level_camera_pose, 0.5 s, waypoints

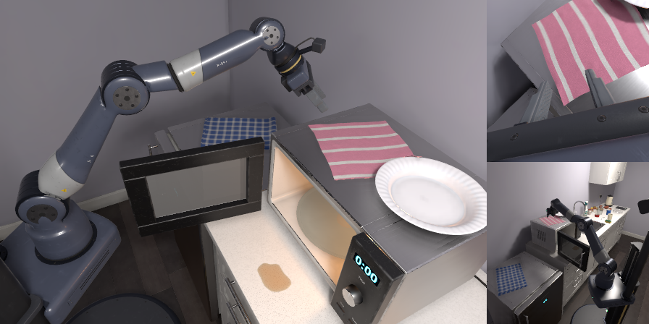R 201 460 782, 66 75 -4, -6 0 -100, 50. Camera 1761, 0 65 76, 100 0 0
R550615445566575496494500400050

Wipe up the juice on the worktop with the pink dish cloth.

R554633445566575496494500400050
